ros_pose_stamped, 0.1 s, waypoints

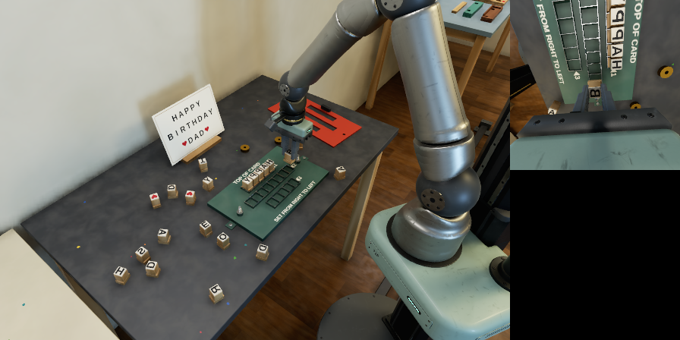R 195 -395 71, -1 1 -100, 50 -87 -1, 21. Base. Camera 594 367 786, -26 -69 -68, -93 36 0
pose: {position: {x: 0.1952, y: -0.3955, z: 0.0709}, orientation: {x: -0.966, y: -0.258, z: 0.004, w: 0.005}}
gripper: {position: 0.0209}
base: {forward: 0.0000, left: 0.0000, turn_left: 0.000}

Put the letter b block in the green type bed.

pose: {position: {x: 0.1952, y: -0.3955, z: 0.0559}, orientation: {x: -0.965, y: -0.261, z: 0.001, w: 0.003}}
gripper: {position: 0.0000}
base: {forward: -0.0004, left: -0.0003, turn_left: 0.000}
